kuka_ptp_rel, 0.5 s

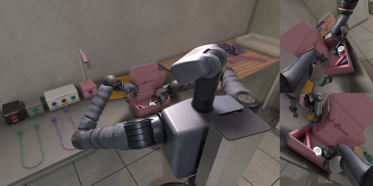R joints 86 28 -92 127 44 -87 88, 456 -16 864, 7 1 -100, 98 20 7, 0, tips 15 41 124, 24 54 126, 7 54 125, -10 40 64, -21 39 58. L joints 45 46 -29 116 78 -79 -9, 497 159 909, 7 -12 -99, -52 84 -14, 40, tips 15 -19 124, 24 -74 125, 7 -75 125, -10 -40 66, -21 -39 59. Torso joints 577. Base. Camera -374 340 1588, 78 -21 -58, -28 -96 -2

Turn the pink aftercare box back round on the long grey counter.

R: SET_thumb({thumb_x 0.0, thumb_y 1.6, thumb_z -1.5})
R: SET_index({index_x 0.5, index_y -2.0, index_z -1.5})
R: SET_middle({middle_x -0.6, middle_y -1.4, middle_z -1.4})
R: SET_ring({ring_x 0.2, ring_y -0.1, ring_z -4.9})
R: SET_little({little_x -0.4, little_y 0.9, little_z -3.4})
L: PTP_REL {A1 0.94, A2 -1.19, A3 -0.76, A4 -1.75, A5 -0.24, A6 -0.24, A7 -0.38}
L: GRIP(40.7)
L: SET_middle({middle_x 0.3, middle_y 0.5, middle_z -1.1})
